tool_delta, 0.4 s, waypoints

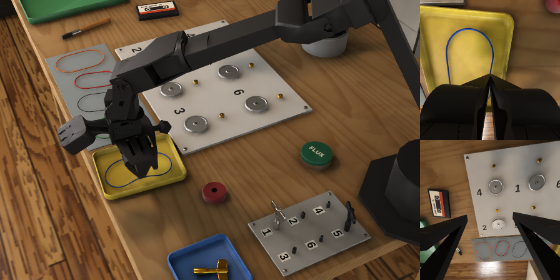R -64 560 1070, -2 100 3, 40 3 -92, 66. L -130 690 655, 0 100 0, 36 0 -93, 0. Camera 708, -1 68 73, 100 2 0

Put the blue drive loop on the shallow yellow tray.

R500500500500500500500 L500500500500500500515
